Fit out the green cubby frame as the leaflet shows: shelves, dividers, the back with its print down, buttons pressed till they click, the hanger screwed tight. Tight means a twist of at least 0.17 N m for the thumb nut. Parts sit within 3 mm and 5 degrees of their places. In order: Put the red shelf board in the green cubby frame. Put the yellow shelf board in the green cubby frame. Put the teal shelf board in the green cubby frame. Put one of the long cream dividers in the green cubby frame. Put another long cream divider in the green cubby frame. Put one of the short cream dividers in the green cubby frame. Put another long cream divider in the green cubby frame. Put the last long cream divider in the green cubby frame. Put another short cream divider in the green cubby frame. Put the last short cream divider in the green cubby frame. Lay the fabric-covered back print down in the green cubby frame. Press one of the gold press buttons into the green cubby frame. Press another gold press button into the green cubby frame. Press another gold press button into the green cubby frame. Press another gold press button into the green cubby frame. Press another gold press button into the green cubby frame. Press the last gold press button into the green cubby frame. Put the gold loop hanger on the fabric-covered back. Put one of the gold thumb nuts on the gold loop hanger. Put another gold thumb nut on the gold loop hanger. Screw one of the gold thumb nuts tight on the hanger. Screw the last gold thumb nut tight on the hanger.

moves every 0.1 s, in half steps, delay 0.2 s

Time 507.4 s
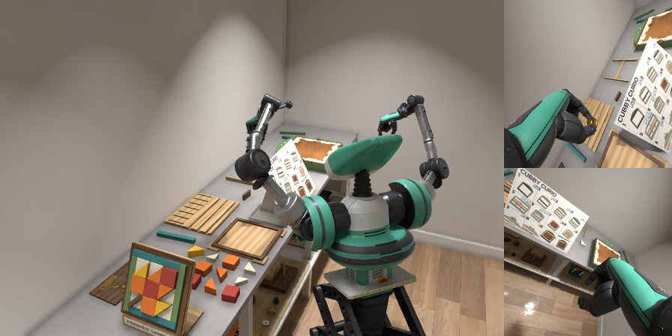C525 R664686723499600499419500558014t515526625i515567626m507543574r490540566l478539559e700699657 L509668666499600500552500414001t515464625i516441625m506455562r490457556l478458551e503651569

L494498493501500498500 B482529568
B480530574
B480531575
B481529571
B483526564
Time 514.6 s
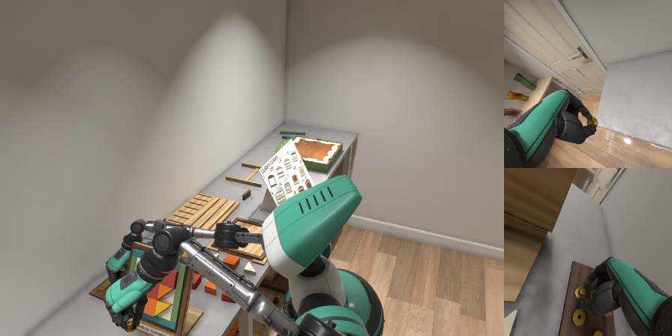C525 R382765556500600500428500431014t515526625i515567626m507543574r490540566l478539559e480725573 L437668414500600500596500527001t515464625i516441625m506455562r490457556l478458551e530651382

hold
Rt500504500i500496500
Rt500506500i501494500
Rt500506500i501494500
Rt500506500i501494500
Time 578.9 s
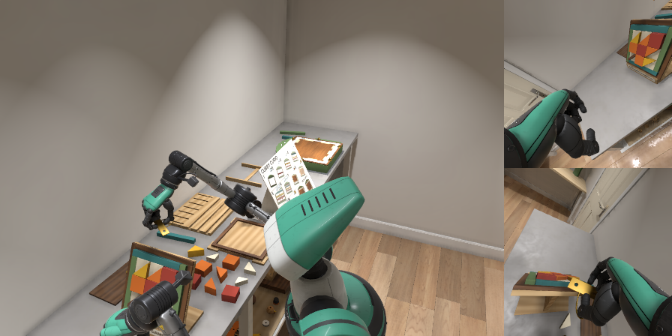C525 R429686532501600501421501438011t518528607i518563608m506544566r490541559l479540554e493695587 L437685412500600500586500449020t517478606i517428608m506456574r490460566l479461560e505698367

R506452500e499470486 L506452500e497468516
R506444500e497462482 L506446500e499458518
R504438500500500502500e499456480 L502440500e499450520
R500446500e501456484 L500446500e501450516
R498454500e503458486 L498454500e503456512
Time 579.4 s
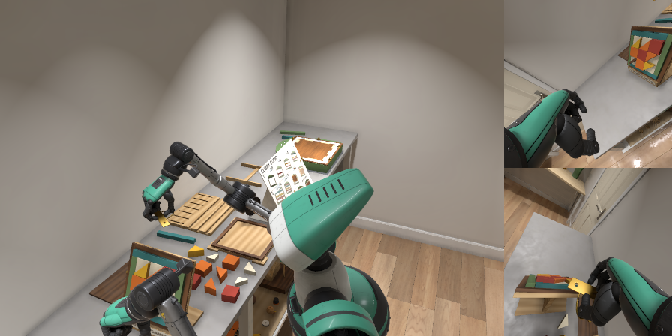C525 R430676532500600500421500438011t518528607i518563608m506544568r490541560l479540554e492689584 L439676412499600500586501449020t517478606i517428608m506456574r490460566l479461560e504692370

R498460500e505462488 L498460500e505460510
R500456500e505458488 L498458500e505458510
R500454498e505456488 L500454500e505456510
R500458500e503460488 L500458500e505460510
R498458500e503460488 L500458500e503458510
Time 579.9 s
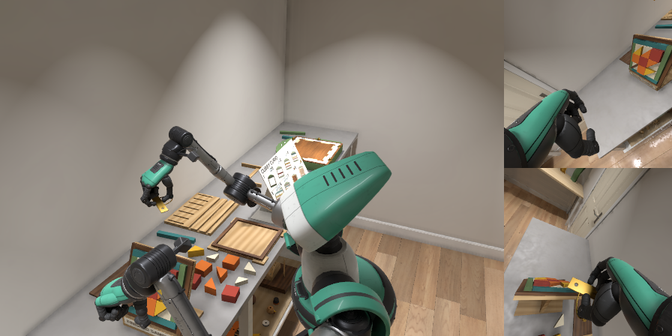C525 R430664532499600500421499438011t518528607i518563608m506544568r490541560l479540554e492678581 L438663412499600500586501449020t517478606i517428608m506456574r490460566l479461560e505680374

R498462500e503462488 L498462500e503462510
R498460500e501462486 L498460500e501460512
R498462500500500498500e501464486 L498462502e501462512
R498470500e501470488 L498470500e503468510
R498486500e501486490 L498486500500500498500e500484508
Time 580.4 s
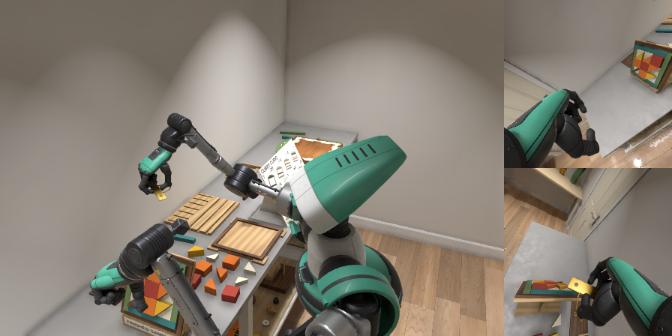C525 R430654532499600500421499438011t518528607i518563608m506544568r490541560l479540554e493668578 L438653412499600500586500449020t517478606i517428608m506456574r490460566l479461560e506670377

Re498498494 L498496500e498494506
Le498502502
hold
hold
hold
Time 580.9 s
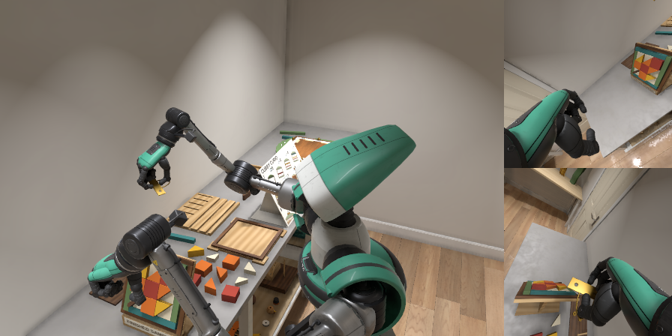C525 R429650532500600500421500438011t518528607i518563608m506544568r490541560l479540554e493665576 L438650412500600500586500449020t517478606i517428608m506456574r490460566l479461560e506666379

hold
B499497499
B497493498
B494487497
B492481496
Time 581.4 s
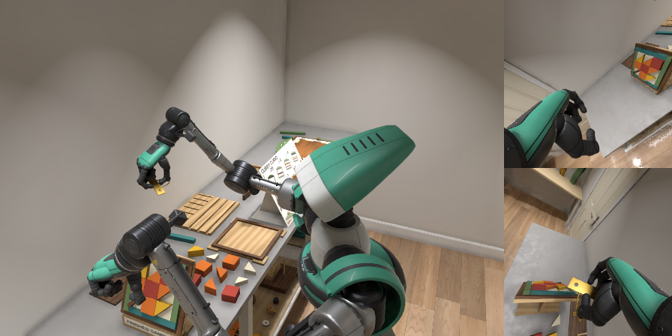C525 R429650532500600500421500438011t518528607i518563608m506544568r490541560l479540554e493665576 L437649412500600500586500449020t517478606i517428608m506456574r490460566l479461560e506666379

B490475494
B488470493
B485466492
B484461491
B482458490
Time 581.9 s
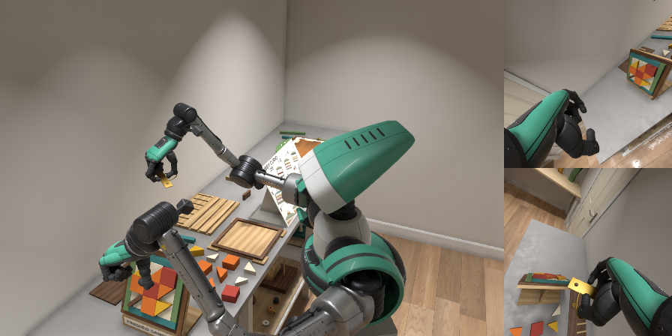C525 R434650545500600501420500440011t518528607i518563608m506544568r490541560l479540554e498665588 L440649425500600500585500448020t517478606i517428608m506456574r490460566l479461560e508666391

B481454489
B479451488
B478448488
B477447488
B477446487
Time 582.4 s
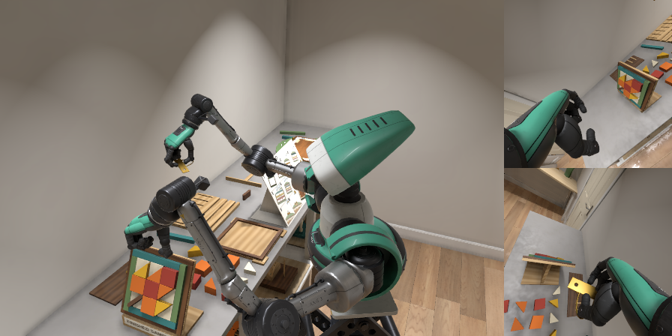C525 R444650572500600501418500443011t518528607i518563608m506544568r490541560l479540554e510665613 L446649452500600500583500445020t517478606i517428608m506456574r490460566l479461560e512666415

B477446487
B477446487
B478447487
B478448488
B479450489
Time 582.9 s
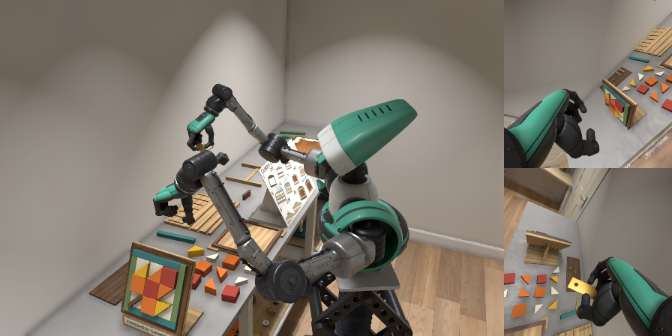C525 R458650605500600500416500446011t518528607i518563608m506544568r490541560l479540554e526665643 L455649486500600500581500441020t517478606i517428608m506456574r490460566l479461560e519665445

B480452489
B482456489
B483460490
B485464491
B487468493
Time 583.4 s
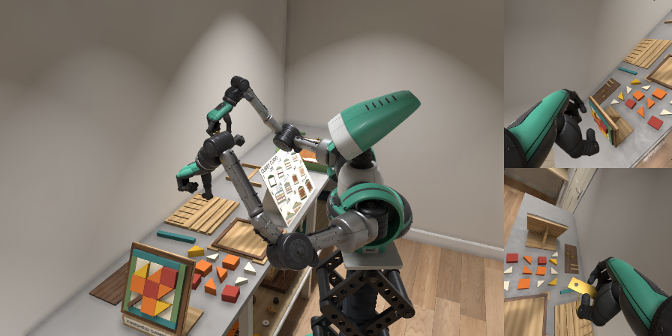C525 R473650635500600500413500450011t518528607i518563608m506544568r490541560l479540554e542665670 L464649516500600500578500438020t517478606i517428608m506456574r490460566l479461560e527665473

B489473494
B491479495
B493484496
B496490498
B498495499
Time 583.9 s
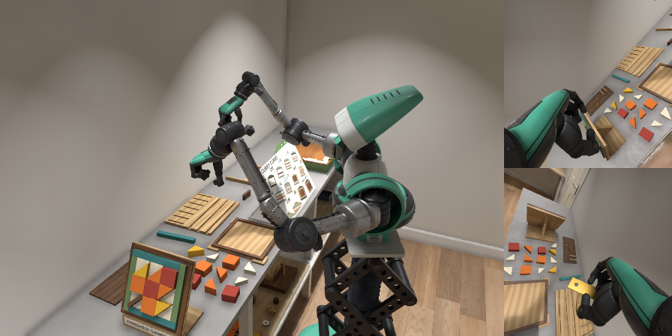C525 R482650654500600500412500452011t518528607i518563608m506544568r490541560l479540554e552665686 L471649535500600500577500436020t517478606i517428608m506456574r490460566l479461560e532665489

B499496499
B498492498
B497486497
B495479495
B494473494
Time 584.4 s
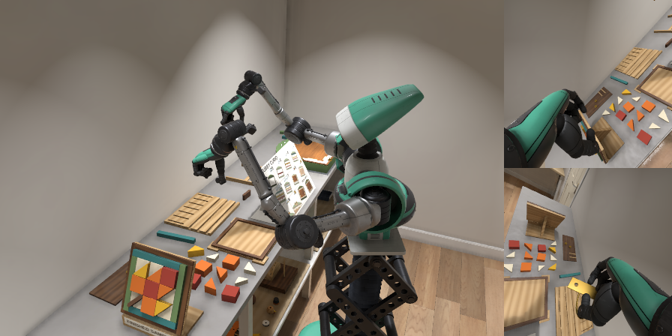C525 R484650657500600501412501453011t518528607i518563608m506544568r490541560l479540554e554665690 L471650538500600500576500435020t517478606i517428608m506456574r490460566l479461560e533665494

B493467493
B492463492
B490458491
B489454489
B489449489
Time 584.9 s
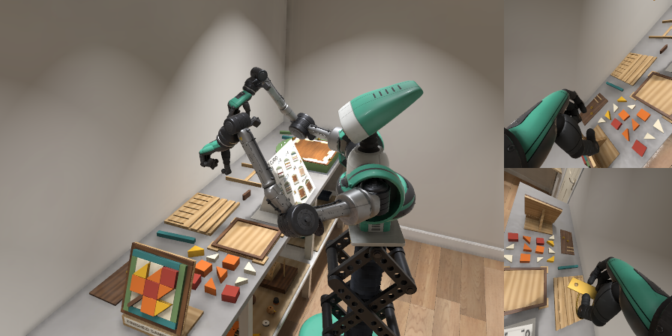C525 R490650674500600500411500455011t518528607i518563608m506544568r490541560l479540554e562665705 L476649555500600500575500434020t517478606i517428608m506456574r490460566l479461560e536665509

B488446488
B487444488
B486442487
B487441487
B486441487
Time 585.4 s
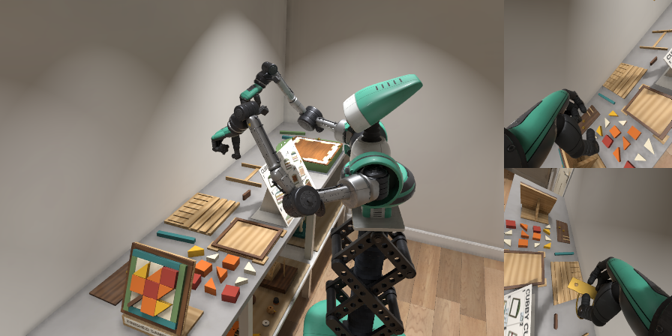C525 R503650704500600500409500458011t518528607i518563608m506544568r490541560l479540554e575665732 L483649586500600500572500431020t517478606i517428608m506456574r490460566l479461560e542665537

B486442487
B487442487
B488444487
B488446488
B488450489
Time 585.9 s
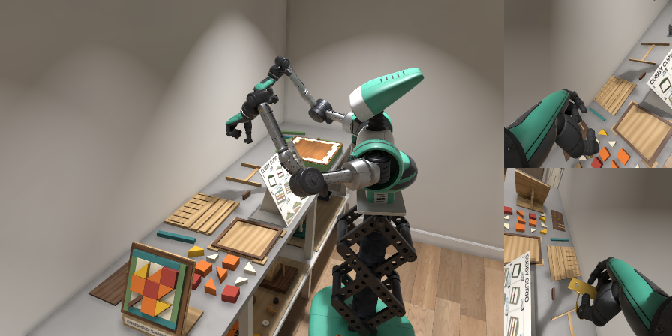C525 R519650737500600500407500462011t518528607i518563608m506544568r490541560l479540554e592665762 L494649620500600500569500427020t517478606i517428608m506456574r490460566l479461560e550665569

B489453490
B490458490
B492462492
B493468493
B494474494
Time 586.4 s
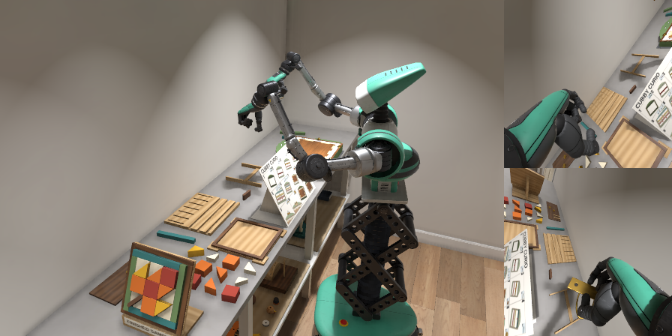C525 R533650765500600500406500466011t518528607i518563608m506544568r490541560l479540554e608665787 L504649649500600500566500425020t517478606i517428608m506456574r490460566l479461560e558665596

B495480495
B497486497
B498492498
B499496499
B500493499
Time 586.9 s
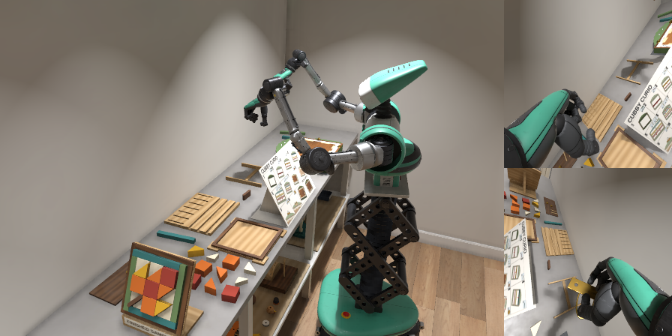C525 R541650779500600500405500468011t518528607i518563608m506544568r490541560l479540554e616665799 L509649664500600500564500424020t517478606i517428608m506456574r490460566l479461560e562665609

B500487498
B499480496
B499473494
B498465492
B498459491
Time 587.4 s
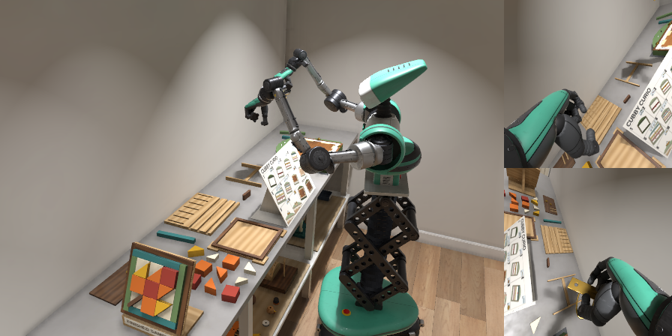C525 R543650783500600501405501469011t518528607i518563608m506544568r490541560l479540554e618665804 L510650668500600500564500423020t517478606i517428608m506456574r490460566l479461560e564665614

B497454490
B498450489
B497445488
B497441487
B497438487
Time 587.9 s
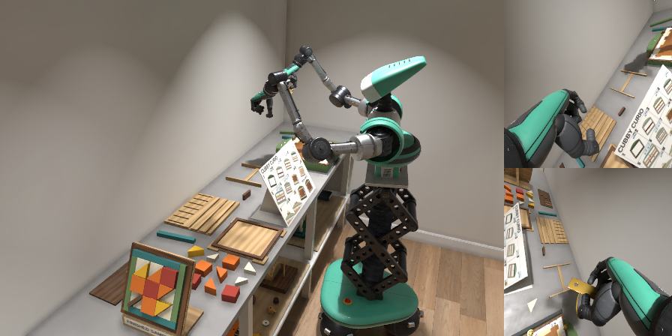C525 R553650808500600500404500472011t518528607i518563608m506544568r490541560l479540554e629665825 L517649694500600500561500421020t517478606i517428608m506456574r490460566l479461560e568665638

B497436486
B496435486
B496435486
B497436487
B497437487
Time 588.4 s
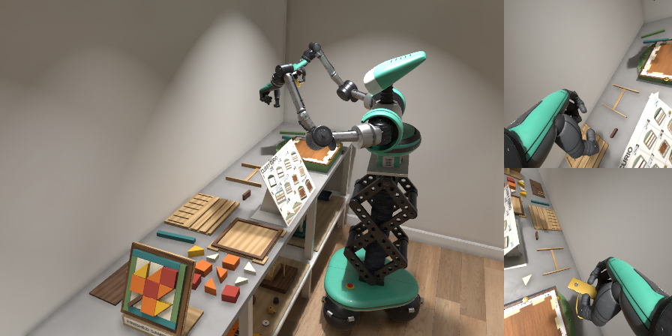C525 R569650842500600500403500476011t518528607i518563608m506544568r490541560l479540554e646665856 L528649730500600500558500418020t517478606i517428608m506456574r490460566l479461560e576665671

B496440487
B497443487
B497447488
B498451490
B498457491
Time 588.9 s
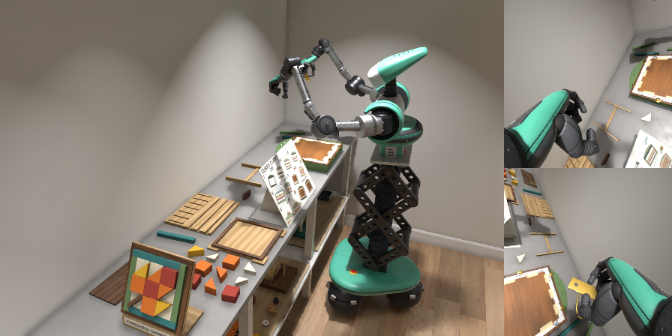C525 R587650876500600500402500481011t518528607i518563608m506544568r490541560l479540554e664665886 L541649766500600500554500416020t517478606i517428608m506456574r490460566l479461560e586665704

B498463492
B498470493
B499476495
B500484496
B499491498
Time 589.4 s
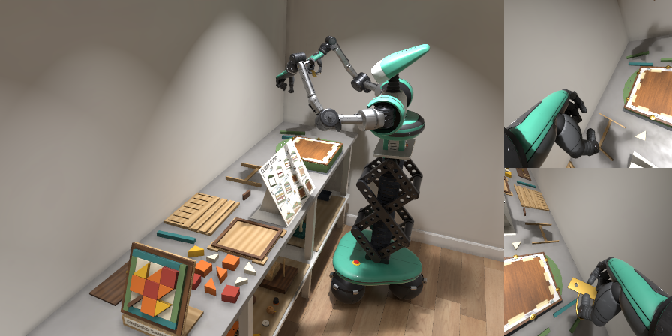C525 R600650898500600500401500484011t518528607i518563608m506544568r490541560l479540554e677665905 L550649789500600499551500414020t517478606i517428608m506456574r490460566l479461560e593665726

hold
hold
hold
hold
hold
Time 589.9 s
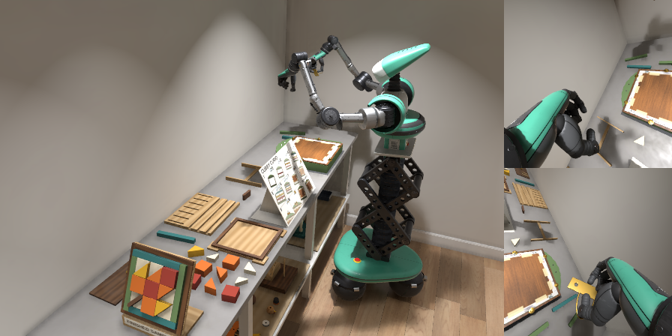C525 R603650902500600500401500485011t518528607i518563608m506544568r490541560l479540554e680665909 L552649794500600500550500414020t517478606i517428608m506456574r490460566l479461560e595665731

R500512496499496498500e509500505
R499530485497490499500e518508509
R499556471496482497500e520528510
R499576461494476496500
R498594454492470493500
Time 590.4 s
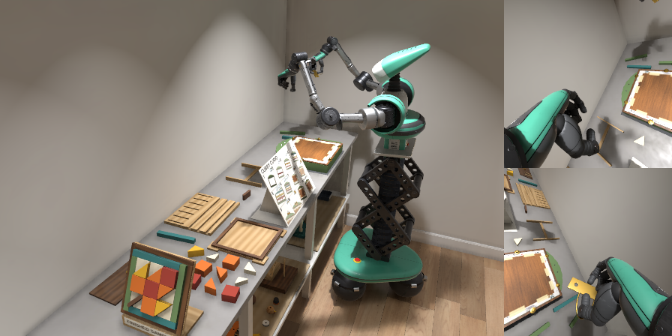C525 R603653901501600500402501482011t518528607i518563608m506544568r490541560l479540554e682665910 L552649794500600500550500414020t517478606i517428608m506456574r490460566l479461560e595666731

R496598451490468494500
R496602451490468494500
R498600450491468495500t500503498
R497600448493468495500m500500499
R497600448493468495500t500504498i501495499r500501499l500501499
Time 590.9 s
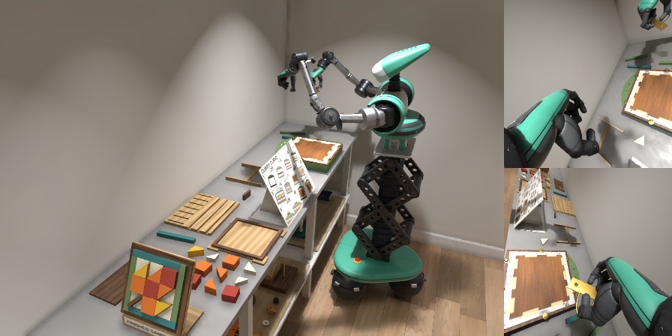C525 R602676889506600495409504458011t518528607i518563608m506544568r490541560l479540554e685678910 L552649794500600500550500414020t517478606i517428608m506456574r490460566l479461560e595666731

R497600448492468493500t500502499i501496499
R498600450490468494500t499501499
R496600451491468495500m500500501r500500501l500500501
R496602451493468495500e490538478
R495600449493468495500e486534476
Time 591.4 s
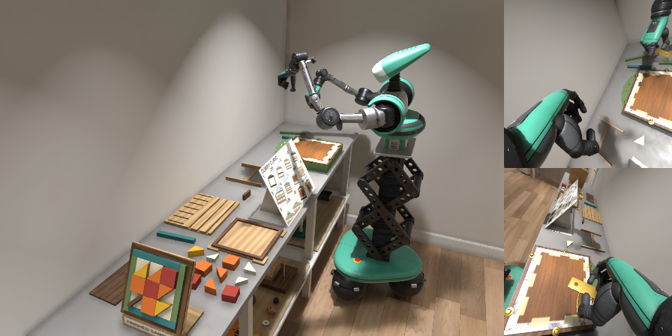C525 R602701876514599491425504434010t518529607i518563609m506544567r490542559l479541554e684691907 L552649794500600500550500414020t517478606i517428608m506456574r490460566l479461560e595665731

R497600448493468495500
R497600448491468495500
R497600448493468495500t500502499i500495498
R496598451493466495500t500503498m500500499r499500499l500500499
R496596455493466495500i501494497
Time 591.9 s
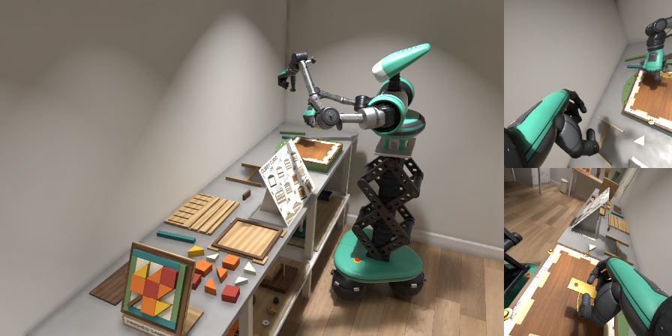C525 R601727863522597489447503415010t517529606i518563609m506544568r490542560l478541555e680701900 L552649794500600500550500414020t517478606i517428608m506456574r490460566l479461560e595665731

R498588468494476496500m500500498r500500498l500500498
R498574479i501494497
R500550491m500500498
R503532496
R500514500
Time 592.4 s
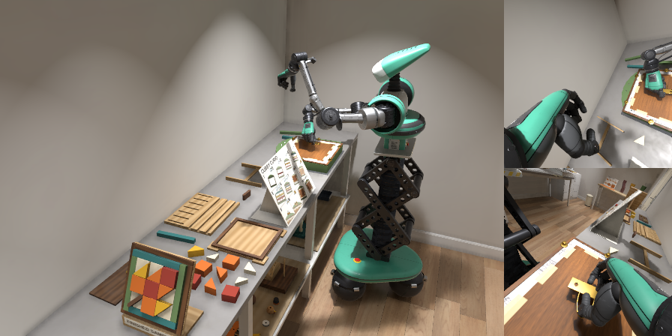C525 R600751853528595490468500405010t518529607i518563609m506544566r490542558l478541553e674708890 L552649794500600500550500414020t517478606i517428608m506456574r490460566l479461560e595665731

Rt500501499i501495498
Ri501496498m500500502r500500501l501500501
hold
Rm500500502r500500502l501500502
Rm500500502
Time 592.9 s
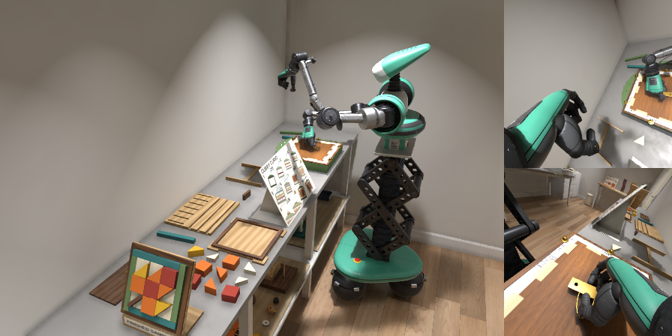C525 R601755853528595490468500405010t518529607i518563609m506544565r490542558l478541553e674709889 L552649794500600500550500414020t517478606i517428608m506456574r490460566l479461560e595665731

R500500500
R500508500
R500516500
R502516499
R500510500
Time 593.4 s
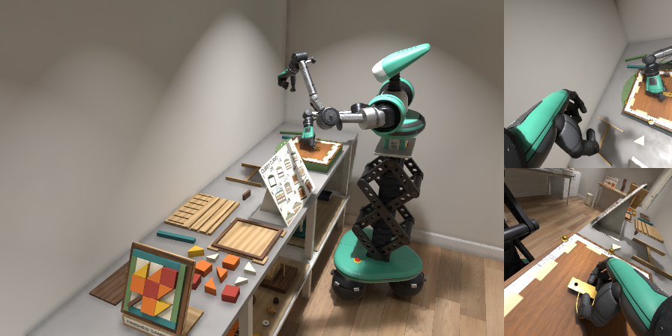C525 R601756853528595490468500405010t518529607i518563609m506544568r490542560l479541555e674709889 L552649794500600500550500414020t517478606i517428608m506456574r490460566l479461560e595665731

R500506500
R500506500
hold
hold
hold
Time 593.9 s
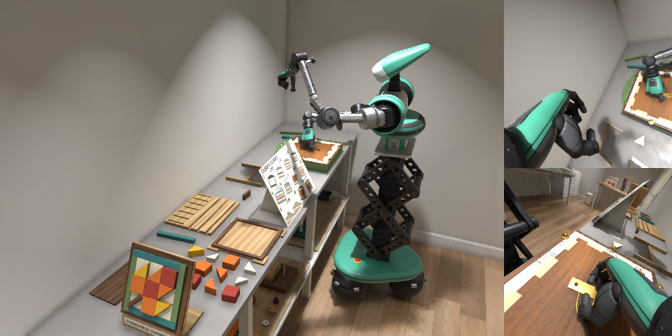C525 R601759853528595490468500405010t518529607i518563609m506544568r490542560l479541555e674710888 L552649794500600500550500414020t517478606i517428608m506456574r490460566l479461560e595665731

hold
Rt500500499i500499500
Rt500499500i500501500
Rt500498500i500502500
Ri500503500
Rt499493501i499508499m500500503r500500502l500500502
Rt499495500m500499504r500498503l500498503
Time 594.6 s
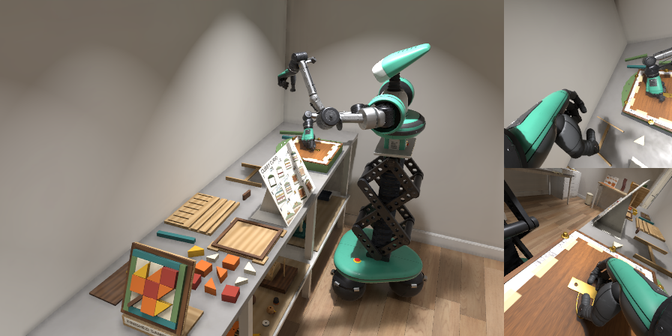C525 R601759853528596490468500405011t518528607i518564609m506544568r490542560l479541555e674710888 L552649794500600500550500414020t517478606i517428608m506456574r490460566l479461560e595665731

Rm500499505r500498503
Rr500499503l500499502
Rl500500502
Rr500500502
hold
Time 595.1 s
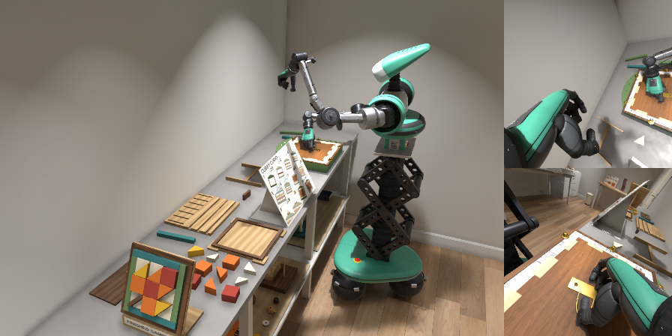C525 R601759853528596490468500405020t517522607i517572608m506543573r490540564l479539558e674710888 L552649794500600500550500414020t517478606i517428608m506456574r490460566l479461560e595665731

Rm500500501 L501500502
R500498500 L505510506500502500500e502502490
L514524515501506497500e503506483
R500496500 L525544528500512496500e504524485
R502496499 L535564541501518493500e501538497
R500484500 L540576550501522493500e502550504
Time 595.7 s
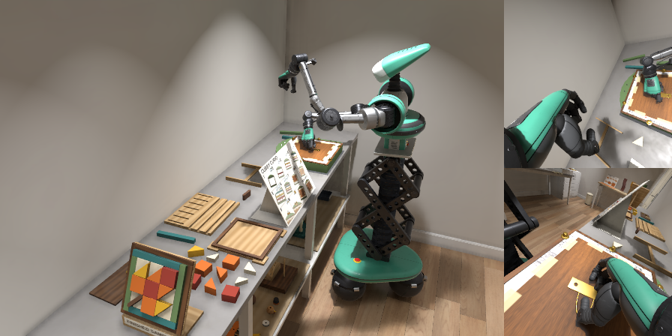C525 R601759853528595490468500405020t517522607i517572608m506543574r490540566l479539559e674710888 L554652796501600500548500412020t517478606i517428608m506456574r490460566l479461560e595666729

R501470502 L544582554500522491500e503550505
R504444505 L545584556500524491500
R512422506500502500500e509478527 L545584556502524490500
R520406510504512503500 L544584554502524490500
R530400516507522505500 L546584553501522493500
